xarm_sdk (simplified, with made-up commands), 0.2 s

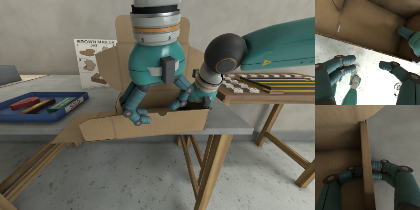R 571 -117 11, 55 6 -84, 10 -99 0, 4, tips 0 -10 127, 12 11 130, -12 12 130. L 415 -5 89, 29 -5 -96, 37 -92 16, 47, tips 0 33 130, 12 -32 131, -12 -32 131. Base. Head 0 26. Camera 194 0 219, 90 0 -44, 0 -100 0
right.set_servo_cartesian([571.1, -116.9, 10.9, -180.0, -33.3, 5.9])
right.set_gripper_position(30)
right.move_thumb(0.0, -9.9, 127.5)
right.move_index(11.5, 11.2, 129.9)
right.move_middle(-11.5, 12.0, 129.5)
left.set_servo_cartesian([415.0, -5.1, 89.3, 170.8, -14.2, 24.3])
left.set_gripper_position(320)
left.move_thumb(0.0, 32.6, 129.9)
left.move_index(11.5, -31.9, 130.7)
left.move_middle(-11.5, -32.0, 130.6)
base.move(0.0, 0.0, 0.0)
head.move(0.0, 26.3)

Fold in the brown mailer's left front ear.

right.set_servo_cartesian([572.5, -119.4, -11.4, -179.8, -36.1, 5.6])
right.set_gripper_position(0)
right.move_thumb(0.0, 0.9, 120.2)
right.move_index(11.5, -1.7, 123.1)
right.move_middle(-11.5, -0.7, 122.9)
left.set_servo_cartesian([415.4, -19.4, 59.6, 170.6, -13.4, 24.8])
left.set_gripper_position(322)
left.move_thumb(0.0, 32.5, 129.9)
left.move_index(11.5, -31.7, 131.1)
left.move_middle(-11.5, -31.6, 130.5)
head.move(-0.1, 26.3)
